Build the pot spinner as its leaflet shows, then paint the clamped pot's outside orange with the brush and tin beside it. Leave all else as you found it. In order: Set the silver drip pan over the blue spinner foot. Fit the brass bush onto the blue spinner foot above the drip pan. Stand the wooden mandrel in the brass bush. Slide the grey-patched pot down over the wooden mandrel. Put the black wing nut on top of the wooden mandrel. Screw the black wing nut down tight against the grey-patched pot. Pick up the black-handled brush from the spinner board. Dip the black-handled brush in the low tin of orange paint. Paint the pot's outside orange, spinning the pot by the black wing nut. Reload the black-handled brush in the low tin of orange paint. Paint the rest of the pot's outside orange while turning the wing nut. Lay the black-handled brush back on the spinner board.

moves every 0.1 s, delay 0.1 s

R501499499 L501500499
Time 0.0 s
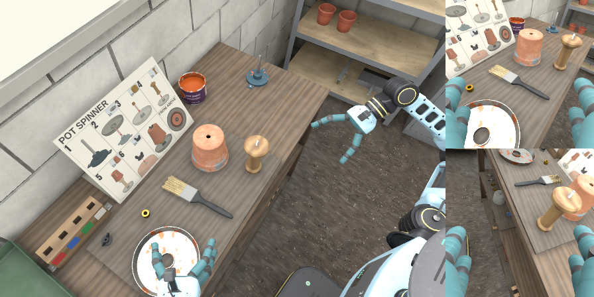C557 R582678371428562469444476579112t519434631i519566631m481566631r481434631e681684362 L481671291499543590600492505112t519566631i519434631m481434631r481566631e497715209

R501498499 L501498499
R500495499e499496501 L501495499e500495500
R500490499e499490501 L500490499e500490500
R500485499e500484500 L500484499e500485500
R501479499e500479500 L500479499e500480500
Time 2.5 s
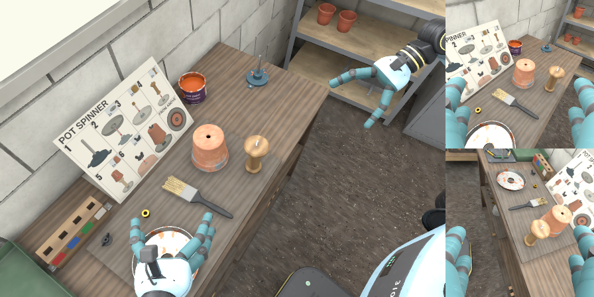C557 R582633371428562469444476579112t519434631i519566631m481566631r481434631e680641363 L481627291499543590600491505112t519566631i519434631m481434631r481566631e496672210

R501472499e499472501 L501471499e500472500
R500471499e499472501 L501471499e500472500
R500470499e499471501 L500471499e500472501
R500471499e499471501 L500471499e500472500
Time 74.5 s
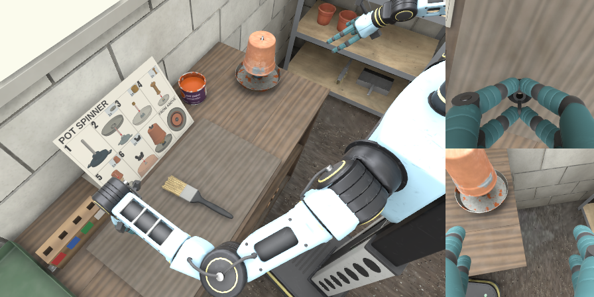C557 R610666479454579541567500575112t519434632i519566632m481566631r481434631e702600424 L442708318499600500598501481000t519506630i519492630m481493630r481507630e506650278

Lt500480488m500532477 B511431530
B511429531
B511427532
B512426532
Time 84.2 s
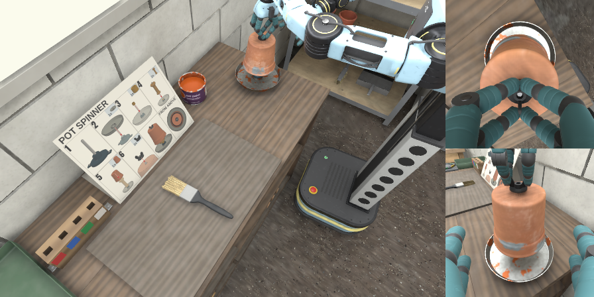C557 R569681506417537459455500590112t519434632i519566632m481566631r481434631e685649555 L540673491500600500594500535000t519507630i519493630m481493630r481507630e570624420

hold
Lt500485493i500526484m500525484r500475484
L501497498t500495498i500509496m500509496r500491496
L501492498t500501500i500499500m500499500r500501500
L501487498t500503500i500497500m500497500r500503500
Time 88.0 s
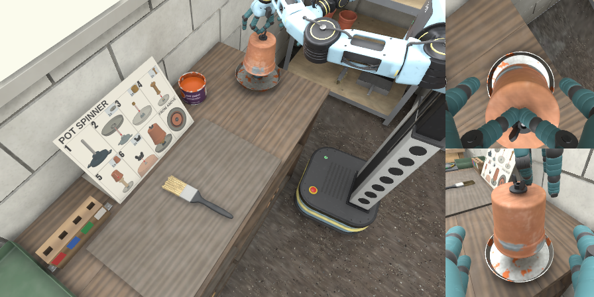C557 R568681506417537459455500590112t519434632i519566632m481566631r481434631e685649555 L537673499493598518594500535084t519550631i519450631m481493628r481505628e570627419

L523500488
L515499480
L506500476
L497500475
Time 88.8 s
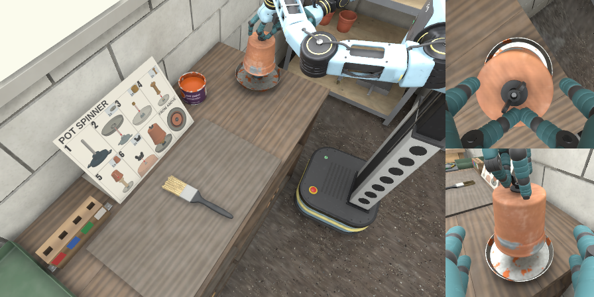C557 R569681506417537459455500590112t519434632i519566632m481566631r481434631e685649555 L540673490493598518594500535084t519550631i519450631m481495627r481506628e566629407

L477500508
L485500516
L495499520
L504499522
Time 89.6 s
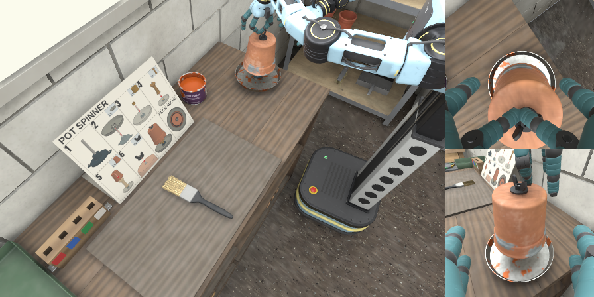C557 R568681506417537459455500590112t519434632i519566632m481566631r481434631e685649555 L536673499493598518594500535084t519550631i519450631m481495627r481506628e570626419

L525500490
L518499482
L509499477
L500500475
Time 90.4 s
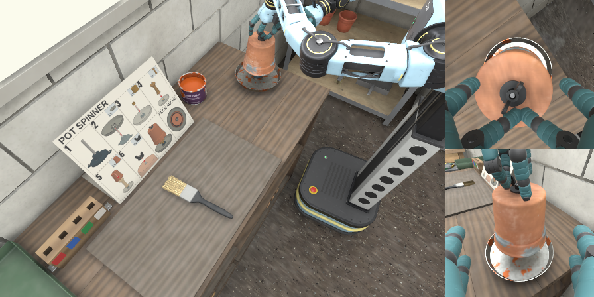C557 R569681506417537459455500590112t519434632i519566632m481566631r481434631e685649555 L540673490493598518594500535084t519550631i519450631m481496627r481507629e566629407

L476500506
L484500514
L493499520
L502499522
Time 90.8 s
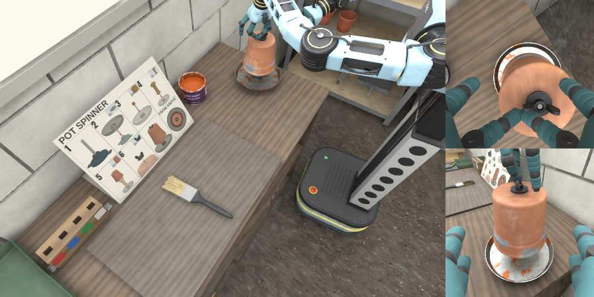C557 R568681506417537459455500590112t519434632i519566632m481566631r481434631e685649555 L532673492494598518594499535084t519550631i519450631m481496627r481507629e567627412

L513499521
L522500518
L529501511
L531501504
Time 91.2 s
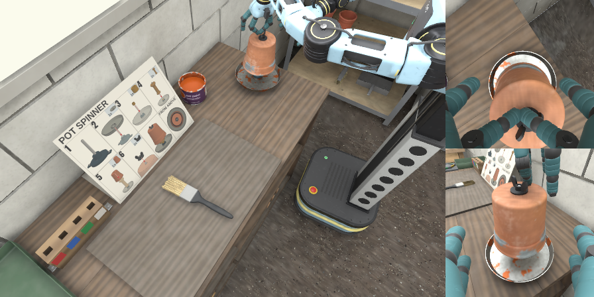C557 R568681506417537459455500590112t519434632i519566632m481566631r481434631e685649555 L536673499493598518594500535084t519550631i519450631m481495627r481506628e570626419

L527500492
L520499484
L511499477
L502500475
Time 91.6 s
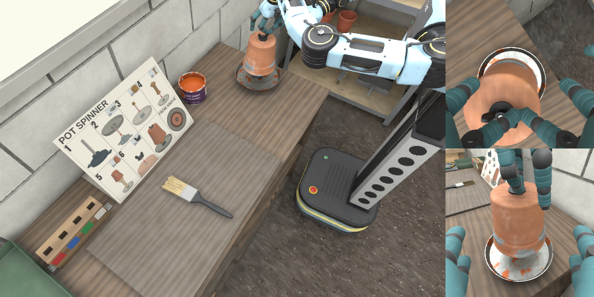C557 R569681506417537459455500590112t519434632i519566632m481566631r481434631e685649555 L544673498493598518594501535084t519550631i519450631m481495627r481507629e568628414

L490500476
L480501479
L472500485
L470500494
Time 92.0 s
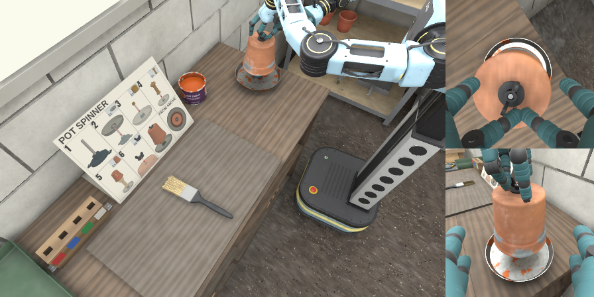C557 R569681506417537459455500590112t519434632i519566632m481566631r481434631e685649555 L541673491493598518594500535084t519550631i519450631m481496627r481507629e566629408

L474500504
L481500513
L491499519
L499499521
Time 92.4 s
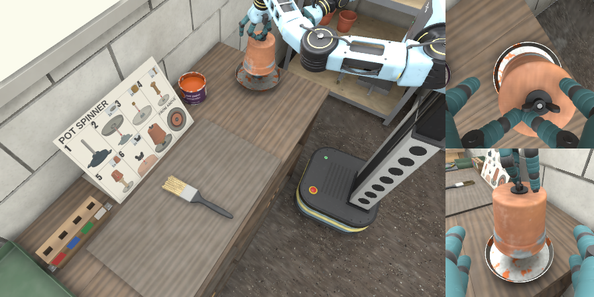C557 R568681506417537459455500590112t519434632i519566632m481566631r481434631e685649555 L532674492494598518594499535084t519550631i519450631m481496627r481507629e567627411

L511499521
L520500519
L528500513
L532501506
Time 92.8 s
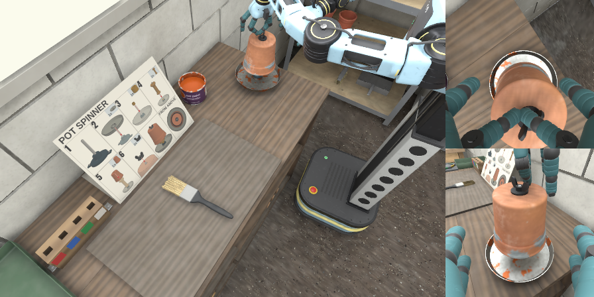C557 R568681506417537459455500590112t519434632i519566632m481566631r481434631e685649555 L535673498493598518594500535084t519550631i519450631m481495627r481506628e570626418

L529500495
L523500486e493510482
L513499479
L504500475
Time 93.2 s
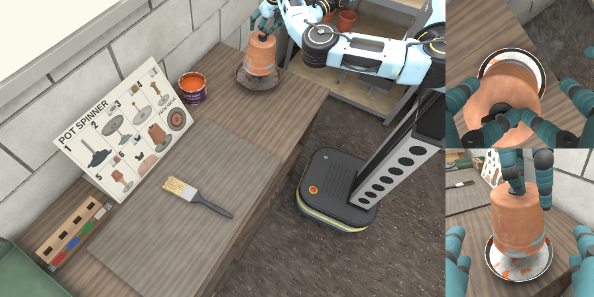C557 R569681506417537459455500590112t519434632i519566632m481566631r481434631e685649555 L544674498493598518594501535084t519550631i519450631m481495627r481507629e568628415

L492500475
L483500477
L478500483
L479500489
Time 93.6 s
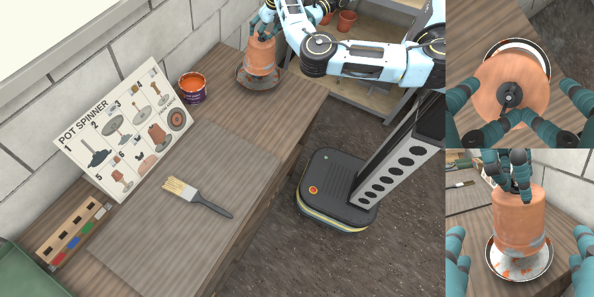C557 R569681506417537459455500590112t519434632i519566632m481566631r481434631e685649555 L542674491493598518594500535084t519550631i519450631m481496627r481507629e566630408

L486495495
L494489498
L499482499
L501478499
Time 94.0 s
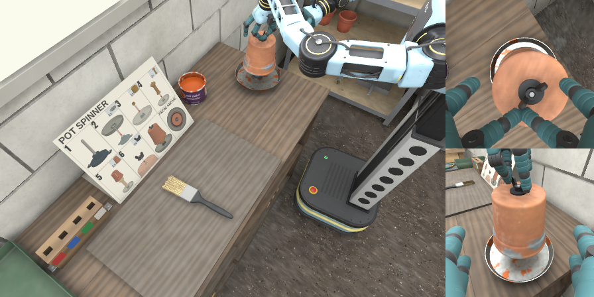C557 R568681506417537459455500590112t519434632i519566632m481566631r481434631e685649555 L537672489493598518594500535084t519550631i519450631m481498626r481506628e566629407

L501483499r500491495
L501489499r500491495
hold
Lr500490495
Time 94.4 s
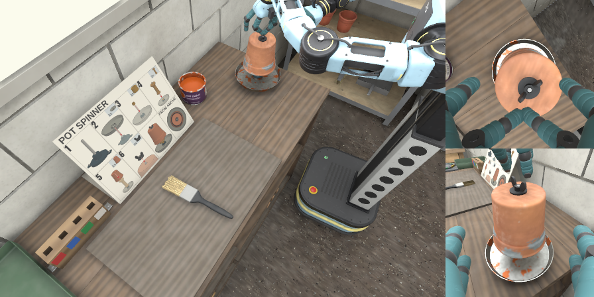C557 R569681506417537459455500590112t519434632i519566632m481566631r481434631e685649555 L537667489493598518594500535084t519550631i519450631m481498626r481508629e566626408

hold
hold
L503499499497495498500t500488500i500512500m500486505r500507502
L504499501494491497500m500485505r500508502
L506498502491486495500t500488500i500512500
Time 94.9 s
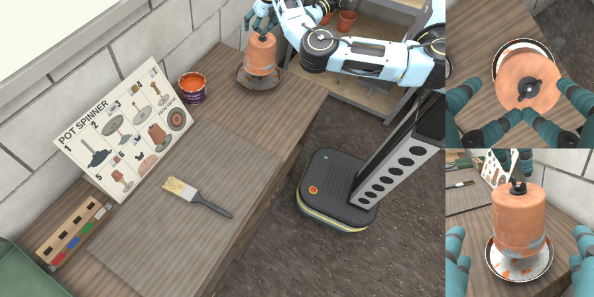C557 R569681506417537459455500590112t519434632i519566632m481566631r481434631e685649555 L537667489494598516593500538072t519544631i519455631m481493628r481511630e566626408

L507498503489484495500t500488500i500512500m500494502
L508498503489484495500t500488500i500512500r500501500
L507498502491483496500t500488500i500512500
L505498501494470497500t500488500i500512500
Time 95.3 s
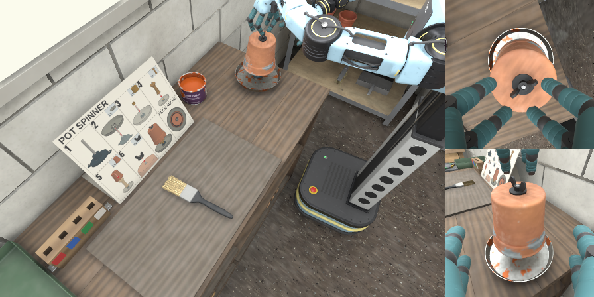C557 R569681506417537459455500590112t519434632i519566632m481566631r481434631e685649555 L539666490498600504585499553043t519529631i519469631m481484631r481516631e569623416

L502499500497455498500t500489500i500513500
L501500498499443499500t500494500i500506500
L501500498500438500500t500497500i500506500
L501499498500436501500t500497499i500505499m500505499r500496499
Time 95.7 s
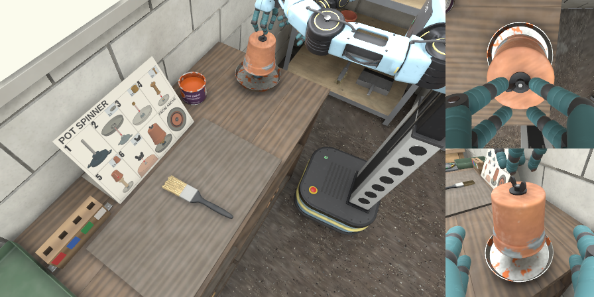C557 R569681506417537459455500590112t519434632i519566632m481566631r481434631e685649555 L540666491500600500549500587020t519517631i519481631m481484631r481516631e571622421

L501499498500436501500t500499500i500503500m500501500r500501500
L501499499500436500500m500499500r500501500
L501500498500436500500m500498500
L501500498500436500500
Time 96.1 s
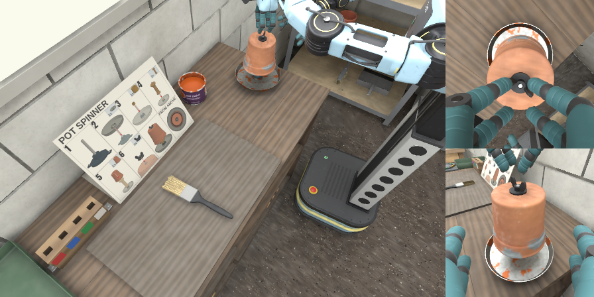C557 R569681506417537459455500590112t519434632i519566632m481566631r481434631e685649555 L540666491500600500478500598016t519516631i519484631m481485631r481516631e571622421

L501500498500439500500e502505504
L501499498500456500500
L501499498500476500500
hold
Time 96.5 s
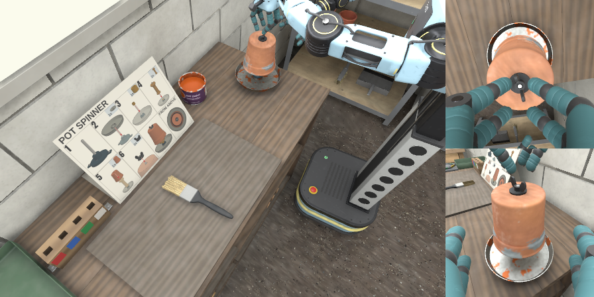C557 R569681506417537459455500590112t519434632i519566632m481566631r481434631e685649555 L540666491500600500425500566016t519516631i519484631m481484631r481516631e571624421

hold
hold
hold
R492501494 L501502499500495500500
R483504488 L501504499500490500500
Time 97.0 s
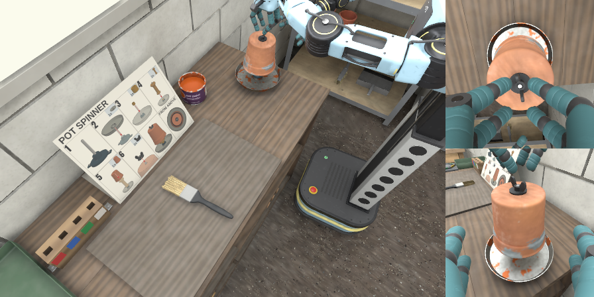C557 R569681506417537459455500590112t519434632i519566632m481566631r481434631e685649555 L540666491500600500423500563016t519516631i519484631m481484631r481516631e571624422

R472507483 L501506499500485500500
R467508480 L500507498501484501500
R466508480 L500509498501486501500
R468508481 L501511498501490500500
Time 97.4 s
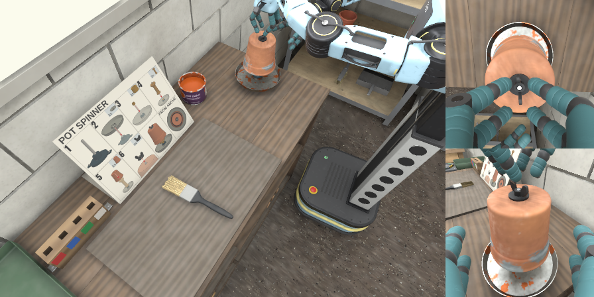C557 R560683501417537458455500589112t519434632i519566632m481566631r481434631e678654552 L540668491500600500413500550016t519516631i519484631m481484631r481516631e571625422

R471508482 L502513498500495500500
R472507484 L502513498
R474507485 L501509498
R478506487
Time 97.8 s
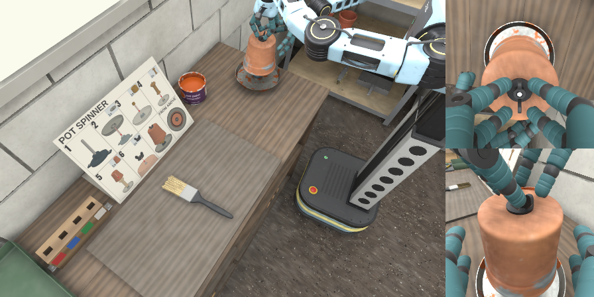C557 R549686496417537458455500589112t519434632i519566632m481566631r481434631e668659547 L540673491500600500410500545016t519516631i519484631m481484631r481516631e571627421

R486504491
hold
hold
hold
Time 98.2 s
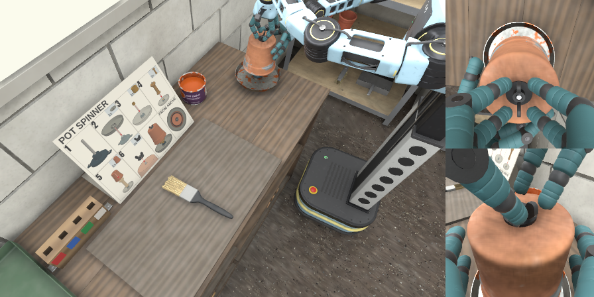C557 R544687493417537459455500589112t519434632i519566632m481566631r481434631e662661543 L540673490499600500410500545016t519516631i519484631m481484631r481516631e571628421

R501499499
hold
Lt500494500i500506500m500504501r500496501
hold
Lt500494500i500506500m500505500r500495500
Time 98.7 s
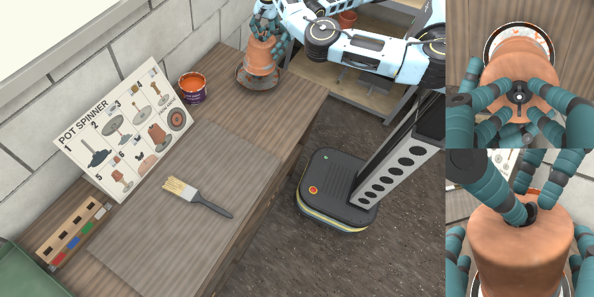C557 R544687493417537459455500590112t519434632i519566632m481566631r481434631e662661543 L540673491500600500411500545013t519515631i519485631m481485631r481515631e571628421

Lt500494500i500506500m500506500r500494500
Lt500494500i500506500m500506500r500494500
Lt500499500i500501500m500506500r500494500
Lt500495497i500508496m500507497r500494497
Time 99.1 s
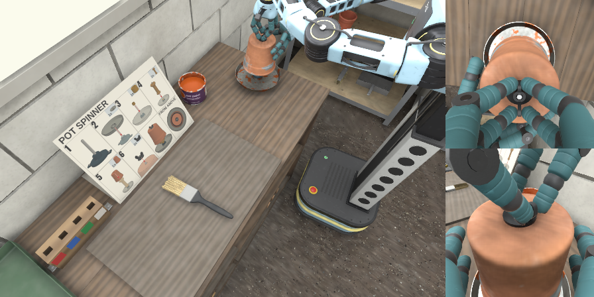C557 R544687493417537459455500590112t519434632i519566632m481566631r481434631e662661543 L540673491499600500411500545001t519508632i519491632m481491632r481509632e571628421

Lt500486492i500522488m500520489r500481489
Lt500478487i500532479m500530479r500470480
Lt500476486i500535476m500533476r500467477
L501499499500512500500r500468477
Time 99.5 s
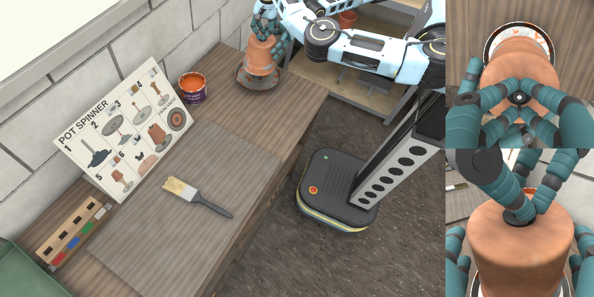C557 R544687493417537459455500590112t519434632i519566632m481566631r481434631e662661543 L540673491500600500411500545000t519507631i519492631m481493631r481507631e571628421

L501499499500533500500i500534476m500532477
L501499499500553500500
L502499499501565500500
L501499499501569500500
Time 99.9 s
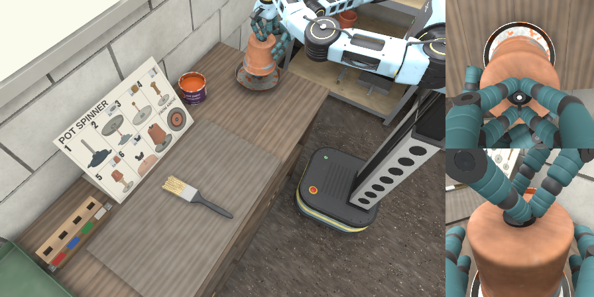C557 R544687493417537459455500590112t519434632i519566632m481566631r481434631e662661543 L540674491500600500427500568000t519506631i519492631m481493631r481507631e571627421

L501499498501570500500
L502499498500571500500
L502499498500571500500
L502499498500571500500
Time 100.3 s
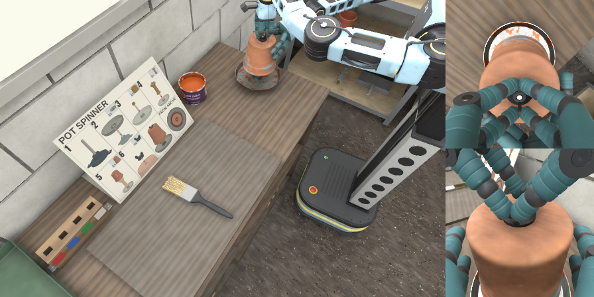C557 R544687493417537459455500590112t519434632i519566632m481566631r481434631e662661543 L540674491500600500497500600000t519506631i519492631m481493631r481507631e571626420

L502499498500570500500
L502498498500570500500
L501498498500570500500
L501498498500558499500
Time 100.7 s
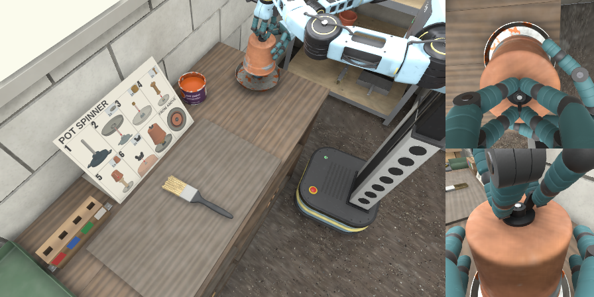C557 R544687493417537459455500590112t519434632i519566632m481566631r481434631e662661543 L540674491500600500570500571000t519506631i519492631m481493631r481507631e571625420

L501499498500537499500
hold
hold
L502498497500501500500
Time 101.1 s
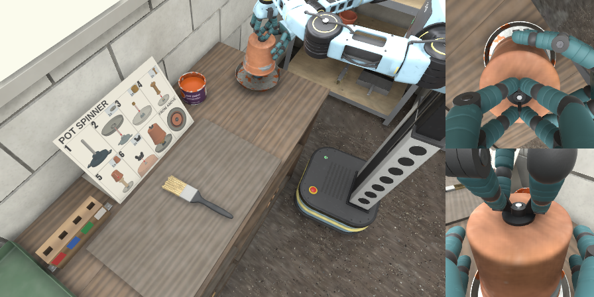C557 R544687493417537459455500590112t519434632i519566632m481566631r481434631e662661543 L540674491501600500596499528000t519506631i519492631m481493631r481507631e571624421

hold
hold
hold
Rt500506500i500494500m500494500r500506500
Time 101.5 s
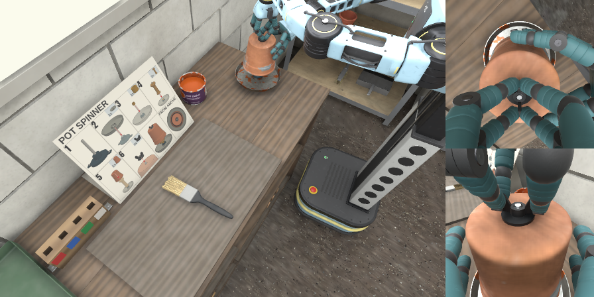C557 R544688493417537459455500590112t519434632i519566632m481566631r481434631e662661543 L540674491501600500596499527000t519506631i519492631m481493631r481507631e570624420

Rt500512500i500488500m500488500r500512500
Ri500490499
R501499498t500502500i500496500m500496500r500504500
Rt500508503i500486504m500486504r500513504
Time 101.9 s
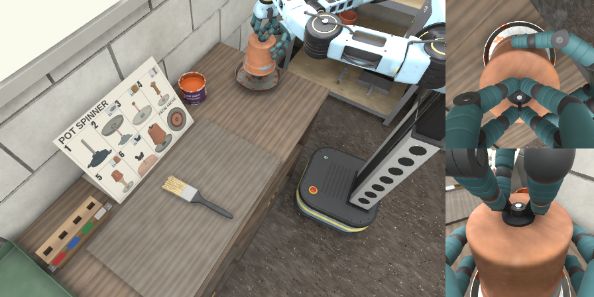C557 R544688493417537459455500590103t519441631i519560631m481559631r481441631e662661543 L540674491501600500596499527000t519506631i519492631m481493631r481507631e570624420

Rt500519504i500469504m500469504r500529504 L501498498
Rt500528503i500457501m500457501r500542501 L501498498500502500500
L501498498500513500500
Rm500459500 L501498498500525500500
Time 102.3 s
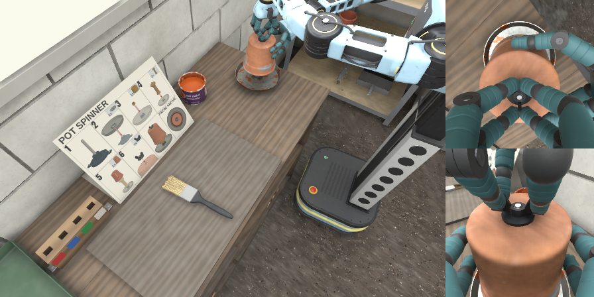C557 R544687493417538459456500590100t519442632i519558632m481557632r481443632e662661543 L540674491501600500597499526000t519506631i519492631m481493631r481507631e571624420

Rr500541500 L501498498500534500500
L501498498500538500500
L501498497500540500500t500478487
L501498497500540500500
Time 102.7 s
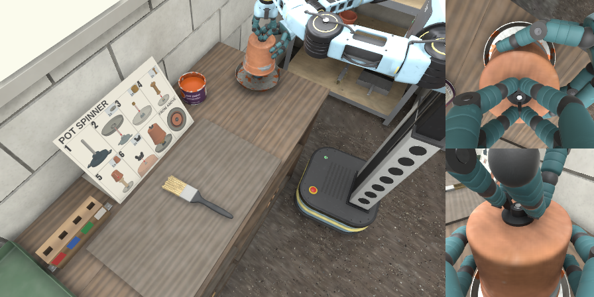C557 R544687493417538459456500590100t519442632i519558632m481557632r481443632e662661543 L540674491501600500599499489000t519506630i519492631m481493631r481507631e571624420

L501498498500540500500
L501498498500538500500
L501498498500528500500
Lt499480488i500536474m500530478r500466475
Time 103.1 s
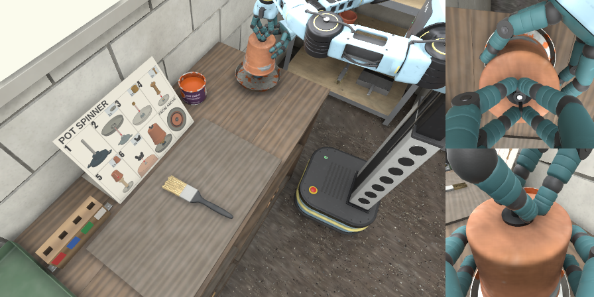C557 R544687493417538460456500590100t519442632i519558632m481557632r481443632e662661543 L540674491500600500586500448000t519505630i519491632m481495630r481509631e571623420

hold
hold
hold
L501498498500512500500
L501498498500521500500t500481489m500529479r500465475
